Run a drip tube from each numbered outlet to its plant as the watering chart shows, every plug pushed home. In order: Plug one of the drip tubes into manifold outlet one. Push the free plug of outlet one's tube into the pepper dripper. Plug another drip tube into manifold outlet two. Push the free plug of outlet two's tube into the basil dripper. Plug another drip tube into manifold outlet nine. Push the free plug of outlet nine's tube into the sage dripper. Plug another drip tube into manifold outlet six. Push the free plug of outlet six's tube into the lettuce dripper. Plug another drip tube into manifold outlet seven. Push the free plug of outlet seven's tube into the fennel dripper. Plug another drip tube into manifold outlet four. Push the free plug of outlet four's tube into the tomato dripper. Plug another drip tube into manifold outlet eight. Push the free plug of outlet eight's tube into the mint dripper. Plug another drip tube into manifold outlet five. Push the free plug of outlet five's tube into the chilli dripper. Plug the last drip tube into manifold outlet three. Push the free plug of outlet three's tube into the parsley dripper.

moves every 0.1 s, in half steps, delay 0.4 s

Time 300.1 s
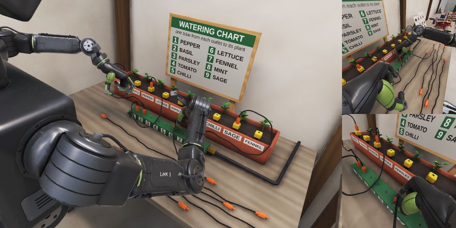C534 R519653453460591504525507596002t515534624i517557626m506545563r490543556l478542550e520621353 L458619453512585449406494468026t517482607i516425608m506456574r490460566l478461560e356574452

Rt500485500i498517499m500499505r500498504l500498504
Rt501488500m500499504r500499503l500499503
Rt501493500i499510499m500499508r500498507l501498506
Rm500500506r500500504l500499502
Ri500499500m500500506r500499503l501498504
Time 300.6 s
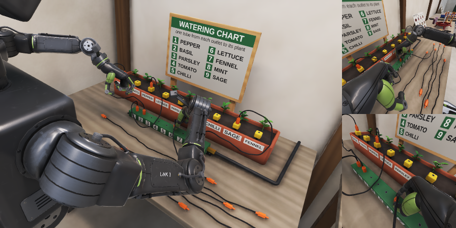C534 R519653453460591504525507596011t514528624i516563626m506544563r490543556l478542551e520621353 L458619453512585449406494468026t517482607i516425608m506456574r490460566l478461560e357574452

Rm500500504r500500502l501499503
R501496497r500500502
R503492497r500500502
R509480495r500500502l500500501
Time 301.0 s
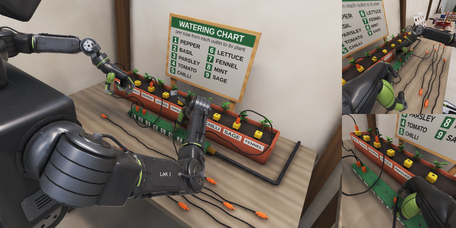C534 R519653453460591504525507597023t515520624i515573625m506544572r490541562l478539556e520621354 L458619453512585449406494468026t517482607i516425608m506456574r490460566l478461560e357574452

R514464492
R517444493r500499501
R518426491
R520410486500500494500
